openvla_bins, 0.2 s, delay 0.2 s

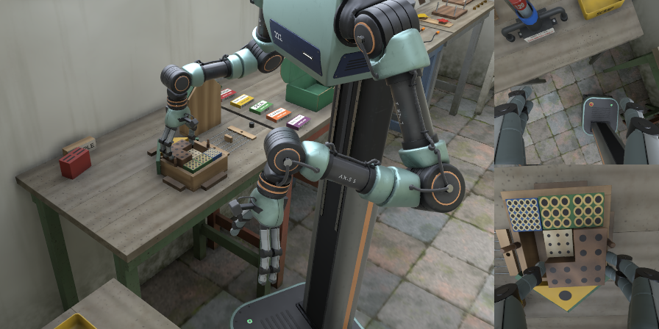R -212 -54 1602, -3 83 56, -63 42 -65, 84, tips 0 -53 146, 12 48 147, -12 48 147. L 8 176 1026, -25 86 45, -44 -51 74, 126, tips 0 75 145, 12 -74 147, -12 -74 147. Base. Camera 1801, 3 -83 -56

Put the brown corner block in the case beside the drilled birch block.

128 130 129 128 128 128 140 128 128 128 128 128 128 128 128 128 128 128 128 128 128 128 255 128 128 128 128 128 128 128 128 128 128 128 128
